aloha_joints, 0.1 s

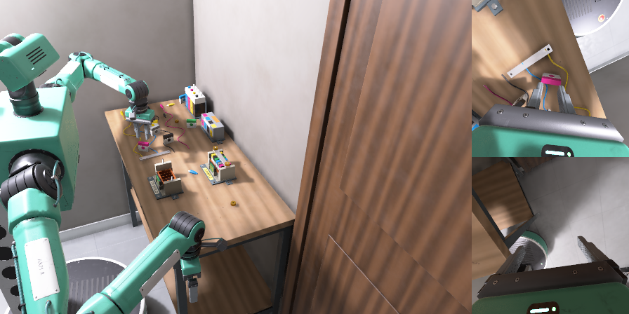R joints 26 72 -29 123 -104 98 -140, 440 -404 32, 0 0 -100, 0 -100 0, 110. L joints 73 82 -77 139 85 -89 -63, 367 346 75, 1 0 -100, -87 49 -1, 31. Torso joints 548. Base. Camera 353 -1122 961, 23 79 -57, 97 -26 3
[1.272, 1.432, -1.342, 2.423, 1.486, -1.551, -1.093, 0.28, 0.462, 1.253, -0.501, 2.142, -1.820, 1.707, -2.440, 1.00, 0.548, 0.000, 0.000, 0.000]

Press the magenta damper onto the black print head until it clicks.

[1.269, 1.430, -1.344, 2.423, 1.480, -1.548, -1.091, 0.28, 0.462, 1.253, -0.501, 2.142, -1.820, 1.707, -2.440, 1.00, 0.548, 0.000, 0.000, 0.000]
